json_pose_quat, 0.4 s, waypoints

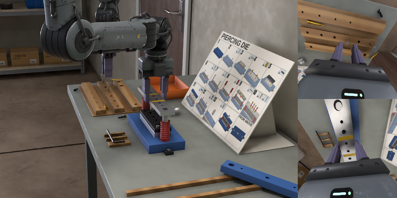R 343 -3 127, 0 0 -100, 100 0 0, 44. L 276 373 96, -1 0 -100, 0 100 0, 30. Base. Camera -58 -1219 605, 28 89 -35, 96 -29 1
{"right": {"position": [0.343, -0.003, 0.127], "rotation": [0.001, -0.708, -0.706, 0.002], "gripper": 0.044}, "left": {"position": [0.276, 0.373, 0.096], "rotation": [0.003, 0.001, -1.000, 0.001], "gripper": 0.030}, "base": [0.000, 0.000, 0.000]}

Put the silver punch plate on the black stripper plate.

{"right": {"position": [0.344, -0.003, 0.119], "rotation": [0.001, -0.708, -0.707, 0.001], "gripper": 0.034}, "left": {"position": [0.277, 0.373, 0.096]}}
